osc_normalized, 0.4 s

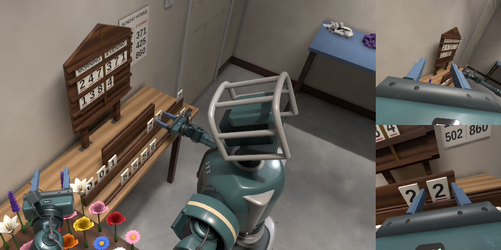R 538 -398 102, 100 0 0, 0 -100 0, 62. L 462 334 478, 67 -74 -3, -74 -67 0, 62. Base. Camera -33 686 1212, 27 -68 -68, -87 -47 13

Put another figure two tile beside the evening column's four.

[0.046, -0.003, 0.000, 0.000, 0.000, 0.000, -0.14, 0.000, 0.000, 0.000, 0.000, 0.000, 0.000, -0.13, 0.000, 0.000, 0.000]
